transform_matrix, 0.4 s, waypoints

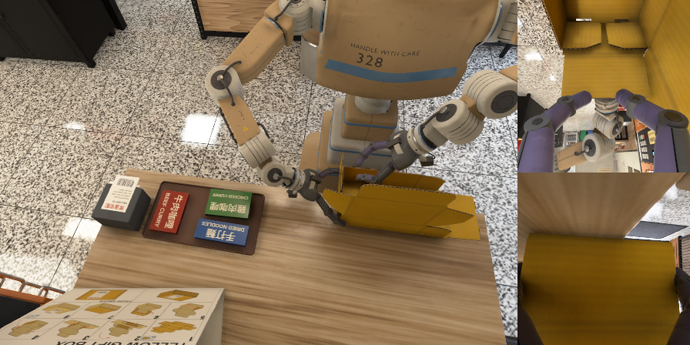R 435 -89 37, -7 85 -52, -100 -9 0, 126, tips 0 -84 138, 0 78 142. L 431 -66 185, 5 -60 -80, 100 7 1, 26, tips 0 21 146, 0 -21 146. Base. Camera 866 -184 882, -48 -16 -86, -19 98 -8
right matrix: 0.048 -0.996 -0.074 0.435 -0.514 -0.088 0.853 -0.089 -0.857 -0.004 -0.516 0.037; gripper: 0.126; thumb: 0.000 -0.084 0.138; index: 0.000 0.078 0.142
left matrix: -0.051 0.997 0.050 0.431 0.799 0.071 -0.598 -0.066 -0.600 0.009 -0.800 0.185; gripper: 0.026; thumb: 0.000 0.021 0.146; index: 0.000 -0.021 0.146
base: 0.000 0.000 0.000

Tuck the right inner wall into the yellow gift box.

right matrix: 0.048 -0.996 -0.073 0.435 -0.515 -0.087 0.853 -0.089 -0.856 -0.003 -0.517 0.037; thumb: 0.000 -0.069 0.144; index: 0.000 0.047 0.149
left matrix: -0.052 0.997 0.049 0.436 0.790 0.071 -0.609 -0.102 -0.611 0.007 -0.792 0.185; thumb: 0.000 0.022 0.146; index: 0.000 -0.021 0.147
